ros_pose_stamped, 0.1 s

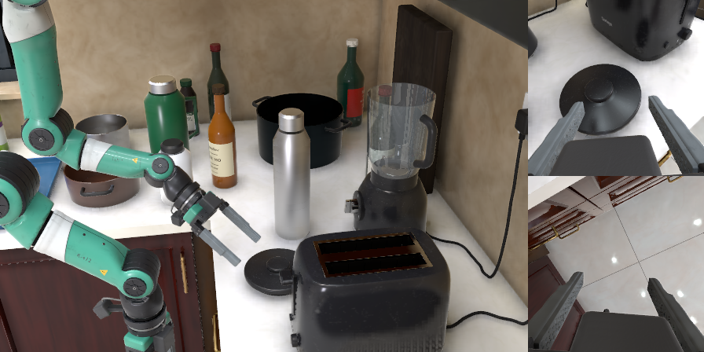R 333 -40 -13, 0 0 -100, 0 -100 0, 80. L 362 270 78, 81 -3 -59, -4 -100 0, 80. Base. Camera 825 -617 799, -37 79 -48, 91 41 -3
right_pose: {position: {x: 0.3332, y: -0.0404, z: -0.0127}, orientation: {x: 1.000, y: 0.000, z: 0.000, w: 0.000}}
right_gripper: {position: 0.0800}
left_pose: {position: {x: 0.3615, y: 0.2696, z: 0.0781}, orientation: {x: 0.890, y: -0.020, z: 0.454, w: 0.009}}
left_gripper: {position: 0.0800}
base: {forward: 0.0000, left: 0.0000, turn_left: 0.000}

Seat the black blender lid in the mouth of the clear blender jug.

right_pose: {position: {x: 0.3333, y: -0.0404, z: -0.0128}, orientation: {x: 1.000, y: 0.000, z: 0.000, w: 0.000}}
left_pose: {position: {x: 0.3896, y: 0.2841, z: 0.0640}, orientation: {x: 0.891, y: 0.013, z: 0.455, w: -0.008}}
left_gripper: {position: 0.0730}
base: {forward: 0.0000, left: -0.0002, turn_left: 0.000}
